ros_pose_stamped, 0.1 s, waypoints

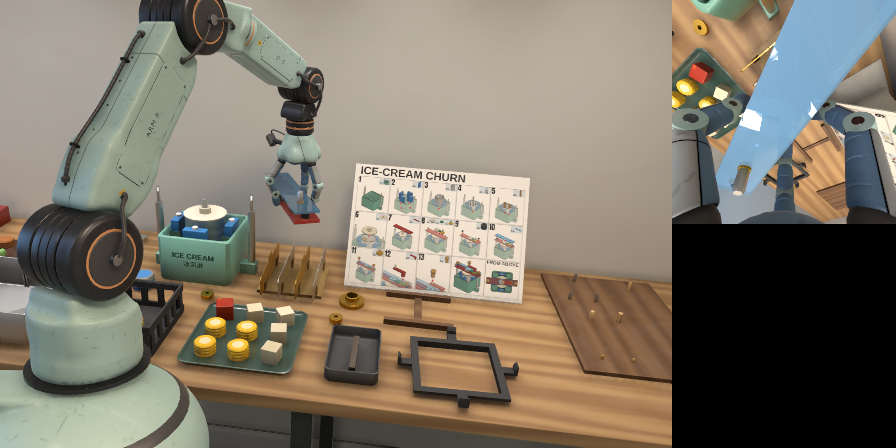R 460 -286 228, 1 0 -100, 27 -96 1, 57, tips 0 -47 147, 25 17 146, -26 17 145. Base. Camera -745 -294 679, 92 -6 -39, -4 -100 5
pose: {position: {x: 0.4599, y: -0.2858, z: 0.2280}, orientation: {x: 0.991, y: 0.135, z: 0.002, w: 0.003}}
gripper: {position: 0.0569}
thumb: {thumb_x: 0.0000, thumb_y: -0.0473, thumb_z: 0.1468}
index: {index_x: 0.0254, index_y: 0.0166, index_z: 0.1456}
middle: {middle_x: -0.0264, middle_y: 0.0174, middle_z: 0.1452}
base: {forward: 0.0000, left: 0.0000, turn_left: 0.000}

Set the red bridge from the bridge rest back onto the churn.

pose: {position: {x: 0.4837, y: -0.2467, z: 0.2424}, orientation: {x: 0.969, y: 0.246, z: 0.005, w: -0.001}}
gripper: {position: 0.0421}
thumb: {thumb_x: 0.0000, thumb_y: -0.0276, thumb_z: 0.1436}
index: {index_x: 0.0241, index_y: 0.0049, index_z: 0.1434}
middle: {middle_x: -0.0241, middle_y: 0.0050, middle_z: 0.1423}
base: {forward: -0.0007, left: -0.0001, turn_left: 0.000}
